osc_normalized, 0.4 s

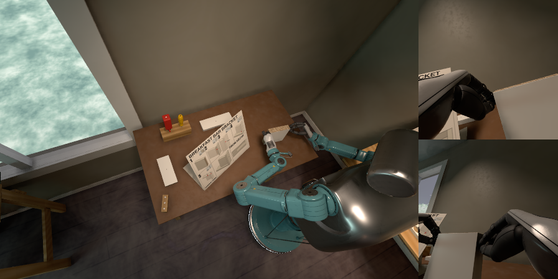R 503 -75 880, 43 84 -31, 66 -6 75, 0, tips 13 38 123, 22 46 123, 4 49 125. L 515 95 878, 70 -32 -64, -71 -27 -65, 0, tips 14 -47 121, 23 -51 126, 3 -48 124. Base. Camera 113 694 1910, 41 -21 -89, -33 -94 7

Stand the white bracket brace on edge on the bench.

[-0.052, 0.000, -0.008, -0.003, -0.111, -0.010, 1.00, 0.000, 0.000, 0.000, 0.000, 0.000, 0.000, 0.000, 0.000, 0.000, -0.051, 0.004, -0.012, 0.005, -0.106, 0.000, 1.00, -0.003, 0.020, 0.004, -0.001, -0.009, 0.004, -0.006, -0.007, 0.006, 0.000, 0.000, 0.000]
